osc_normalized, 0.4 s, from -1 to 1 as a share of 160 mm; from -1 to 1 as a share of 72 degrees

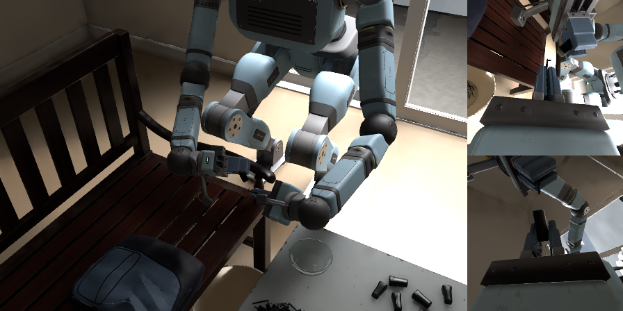R 651 191 304, -34 94 4, -62 -19 -77, 15. L 681 255 255, -20 -94 -27, -79 0 61, 3. Camera 1482 714 1131, -65 -43 -63, -53 85 -4

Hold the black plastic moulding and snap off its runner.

[-0.006, -0.015, 0.012, -0.002, 0.000, 0.002, 0.84, 0.011, 0.015, -0.012, 0.000, 0.000, 0.000, 1.00]
